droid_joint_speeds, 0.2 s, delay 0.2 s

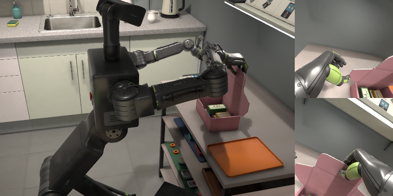R joints 99 4 -93 78 38 -70 92, 633 104 270, 43 18 -89, 90 -6 42, 6, tips 15 32 125, 21 52 126, 4 55 126, -12 58 122, -28 61 110. L joints 49 48 -28 75 85 -53 33, 641 303 184, 19 -77 -60, -97 -23 0, 36, tips 15 -21 125, 20 -72 126, 4 -73 126, -13 -73 122, -27 -75 109. Torso joints 388. Base. Camera -118 -1146 897, 21 85 -49, 97 -23 2

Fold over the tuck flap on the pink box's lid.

[-0.01, 0.02, -0.02, 0.13, -0.07, -0.08, 0.08, 1.00, 0.009, 0.073, -0.027, -0.005, -0.037, -0.016, 0.000, -0.019, -0.009, 0.000, -0.008, 0.000, 0.002, -0.005, 0.000, 0.00, 0.00, 0.00, -0.01, 0.00, 0.00, 0.00, 0.63, 0.000, 0.000, 0.000, 0.000, 0.000, 0.000, 0.000, 0.000, 0.000, 0.000, 0.000, 0.000, 0.000, 0.000, 0.000, 0.000, 0.000, 0.000, 0.00]
